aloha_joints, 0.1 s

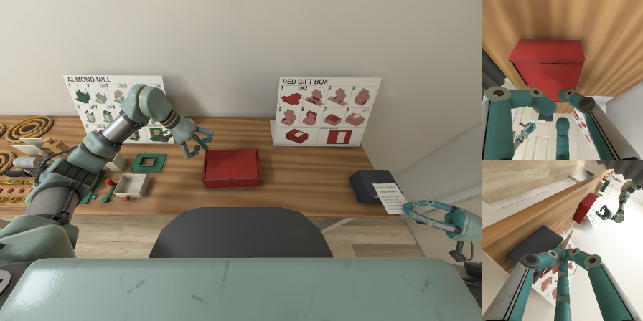R joints 23 90 -91 62 -14 106 -2, 260 -546 95, 49 81 -31, 16 27 95, 0, tips 0 -8 147, 5 4 146, -7 5 147. L joints 53 40 -47 105 -130 106 52, 486 134 141, 2 -50 -87, 84 48 -25, 9, tips 0 0 146, 16 -9 108, -17 -9 108. Torso joints 412. Base. Head 0 55. Camera 96 -2 615, 57 0 -82, 0 -100 0
[0.925, 0.700, -0.821, 1.835, -2.267, 1.847, 0.908, 0.07, 0.000, 0.000, 0.146, 0.016, -0.009, 0.108, -0.017, -0.009, 0.108, 0.408, 1.563, -1.584, 1.085, -0.244, 1.844, -0.027, 0.00, 0.000, -0.008, 0.147, 0.005, 0.004, 0.146, -0.007, 0.005, 0.147, 0.412, 0.000, 0.000, 0.000, -0.002, 0.961]

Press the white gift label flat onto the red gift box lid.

[0.926, 0.699, -0.822, 1.832, -2.266, 1.847, 0.905, 0.07, 0.000, 0.000, 0.146, 0.016, -0.010, 0.109, -0.016, -0.009, 0.108, 0.384, 1.692, -1.601, 1.249, -0.215, 1.822, -0.062, 0.00, 0.000, 0.002, 0.142, -0.006, -0.004, 0.139, 0.004, -0.002, 0.140, 0.412, 0.000, 0.000, 0.000, -0.002, 0.961]
